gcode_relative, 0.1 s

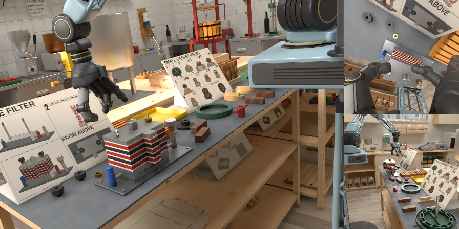R 604 388 203, -9 -6 -99, 26 -96 3, 48, tips 0 -37 158, 30 122 160, 0 34 160, -30 123 158. Base. Camera -111 1036 472, 54 -79 -30, -84 -52 -13

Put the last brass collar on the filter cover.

G91 G1 X4.6 Y5.9 Z-24.1 A-0.5 B0.1 C-1.8 S48.5
